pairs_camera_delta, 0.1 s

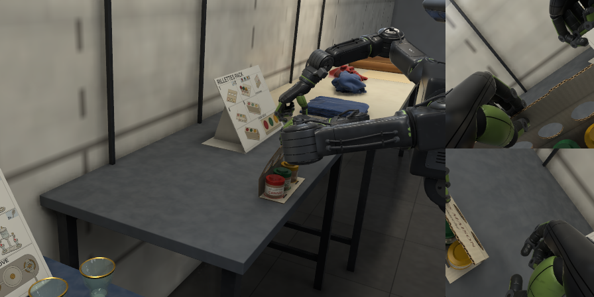R 232 -86 1551, 7 96 26, -100 8 0, 16, tips 17 25 106, 17 69 108, 6 43 74, -10 40 66, -21 40 59. L 199 -19 1407, -57 63 53, 68 72 -13, 0, tips 16 -42 123, 23 -53 125, 5 -54 125, -13 -54 121, -27 -59 109. Base. Camera 1427, 5 -94 -34

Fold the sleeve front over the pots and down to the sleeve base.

R: position x=-7 y=-1 z=-23 rotation rx=+2.4 ry=+8.9 rz=+2.2 grip=-1 thumb thumb_x=+0 thumb_y=+0 thumb_z=+0 middle middle_x=+0 middle_y=+0 middle_z=+0 little little_x=+0 little_y=+0 little_z=+0 | L: position x=+15 y=+28 z=+0 rotation rx=-0.4 ry=-0.3 rz=+0.0 thumb thumb_x=+3 thumb_y=-26 thumb_z=-12 index index_x=-3 index_y=+16 index_z=-7 middle middle_x=+0 middle_y=+9 middle_z=-3 ring ring_x=+0 ring_y=+2 ring_z=+0 little little_x=-1 little_y=+0 little_z=+0 | base forward=+0 left=+0 turn_left=+0.0
